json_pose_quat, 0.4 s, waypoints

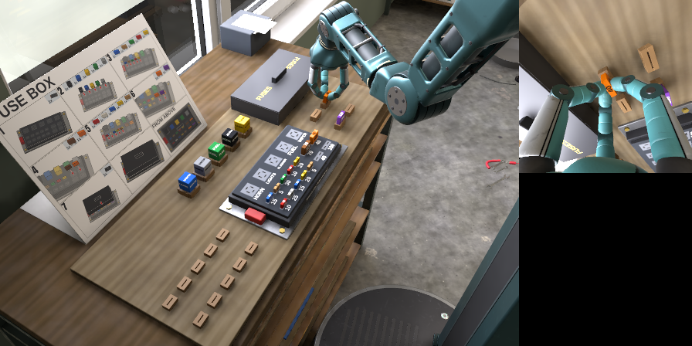R 382 -341 49, 0 0 -100, -34 94 0, 4, tips 0 -7 149, 14 8 152, -6 4 151. Base. Camera 192 638 756, 25 -66 -71, -94 -35 -1
{"arm": {"position": [0.382, -0.341, 0.049], "rotation": [0.002, -0.175, 0.985, -0.001], "gripper": 0.004, "thumb": [0.000, -0.007, 0.149], "index": [0.014, 0.008, 0.152], "middle": [-0.006, 0.004, 0.151]}, "base": [0.000, 0.000, 0.000]}

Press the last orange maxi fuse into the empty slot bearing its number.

{"arm": {"position": [0.381, -0.334, 0.069], "gripper": 0.019, "thumb": [0.000, 0.010, 0.138], "index": [-0.016, -0.009, 0.130], "middle": [0.021, -0.012, 0.128]}}
